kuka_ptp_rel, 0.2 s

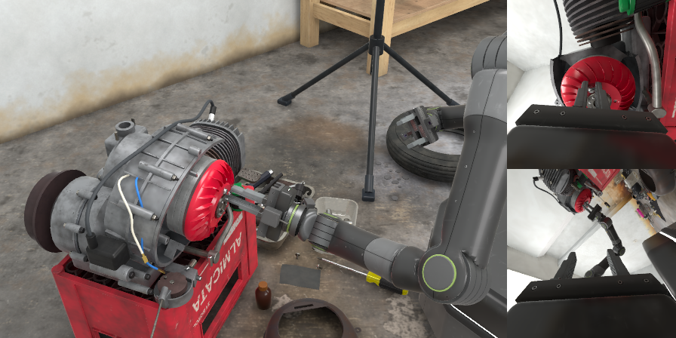R joints 26 3 37 102 -105 -165, 456 -37 315, -21 95 23, -67 3 -74, 58. L joints -19 35 96 -97 -38 21, 439 551 406, 85 48 20, -2 40 -92, 13. Torso joints 229. Camera -333 1043 1117, 67 -47 -58, -60 -80 -4

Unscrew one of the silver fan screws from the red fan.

L: PTP_REL {A1 -0.06, A2 0.14, A3 0.61, A4 0.67, A5 -0.12, A6 22.98}
L: GRIP(8.4)
